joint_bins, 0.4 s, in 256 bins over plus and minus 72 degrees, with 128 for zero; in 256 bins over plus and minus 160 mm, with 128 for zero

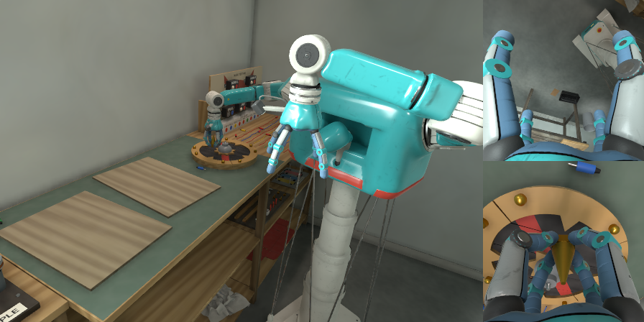R joints -53 63 41 110 -103 84 -95, 128 -643 956, 0 0 -100, -14 -99 0, 21, tips 0 -17 122, 17 0 122, 0 17 122, -17 0 122. L joints 102 42 -68 80 -74 103 -28, 484 124 1242, 0 0 -100, 0 -100 0, 126, tips 0 73 123, 73 0 123, 0 -73 123, -73 0 123. Torso joints 542. Base. Camera 986 507 1504, -62 -68 -40, -76 65 7

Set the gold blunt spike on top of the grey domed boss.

124 108 148 117 123 140 46 12 128 128 128 128 128 128 128 128 128 128 128 128 128 128 128 128 128 128 128 255 128 128 128 128 128 128 128 128 128 128 128 128 126 128 128 128
